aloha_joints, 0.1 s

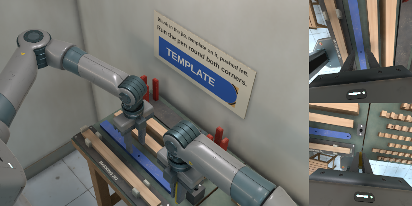R joints 95 26 -88 120 -84 92 -86, 481 -59 937, 0 0 -100, 0 -100 0, 12. L joints 95 43 -100 116 90 -83 -18, 539 204 868, 0 0 -100, 100 -1 0, 44. Torso joints 633. Base. Camera 86 -416 1861, 46 52 -72, 75 -66 -1
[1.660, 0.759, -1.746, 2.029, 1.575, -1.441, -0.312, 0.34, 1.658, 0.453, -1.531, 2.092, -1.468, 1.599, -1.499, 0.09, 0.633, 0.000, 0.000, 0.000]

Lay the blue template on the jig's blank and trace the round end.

[1.635, 0.756, -1.757, 2.024, 1.547, -1.424, -0.310, 0.34, 1.658, 0.453, -1.531, 2.091, -1.468, 1.599, -1.500, 0.00, 0.633, 0.000, 0.000, 0.000]
